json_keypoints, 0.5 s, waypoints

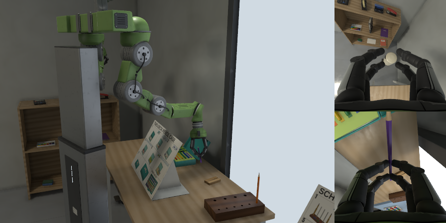R 446 -277 861, -12 -24 -96, 72 -69 8, 2, tips 18 -8 146, 18 9 146, -18 4 146, -18 -7 146. L 379 621 1322, 42 61 -67, 90 -35 25, 25, tips 18 21 147, 18 -20 147, -18 -20 147, -18 20 147. Base. Camera -743 -1280 1489, 66 71 -24, 73 -68 0
{"right": {"points": [460.6, -249.2, 976.8, 438.4, -270.0, 860.2, 454.1, -285.0, 861.9], "thumb": [18.4, -8.3, 145.7], "index": [18.4, 9.5, 145.8], "middle": [-18.4, 4.1, 145.7], "ring": [-18.4, -7.0, 145.6]}, "left": {"points": [329.0, 547.9, 1402.4, 399.7, 613.1, 1327.2, 359.0, 628.9, 1316.2], "thumb": [18.4, 20.5, 146.8], "index": [18.4, -20.5, 146.8], "middle": [-18.4, -20.5, 146.8], "ring": [-18.4, 20.4, 146.8]}, "base": [0.0, 0.0, 0.000]}

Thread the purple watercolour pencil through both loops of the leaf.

{"right": {"points": [494.5, -146.8, 969.4, 470.5, -201.8, 865.0, 488.2, -210.9, 867.7], "thumb": [18.4, 0.4, 141.9], "index": [18.4, -4.4, 139.7], "middle": [-18.4, -8.9, 139.5], "ring": [-18.4, 6.2, 139.3]}, "left": {"points": [329.3, 548.4, 1402.2, 400.0, 613.5, 1326.9, 359.2, 629.4, 1315.8], "thumb": [18.4, 20.8, 147.1], "index": [18.4, -20.8, 146.9], "middle": [-18.4, -20.8, 146.9], "ring": [-18.4, 20.7, 146.9]}}
